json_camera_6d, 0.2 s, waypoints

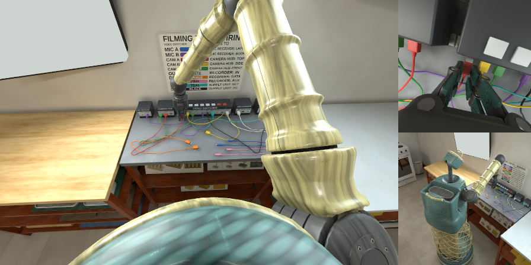R -105 -100 956, -1 64 76, 100 -3 4, 17. Base. Head -24 49. Camera 702, 0 -66 -75
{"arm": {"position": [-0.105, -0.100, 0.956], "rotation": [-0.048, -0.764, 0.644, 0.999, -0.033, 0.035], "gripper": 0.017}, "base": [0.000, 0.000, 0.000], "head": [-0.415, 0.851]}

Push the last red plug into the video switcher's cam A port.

{"arm": {"position": [-0.105, -0.101, 0.958], "rotation": [-0.048, -0.764, 0.644, 0.999, -0.033, 0.035], "gripper": 0.000}, "base": [0.000, 0.000, 0.000], "head": [-0.415, 0.851]}
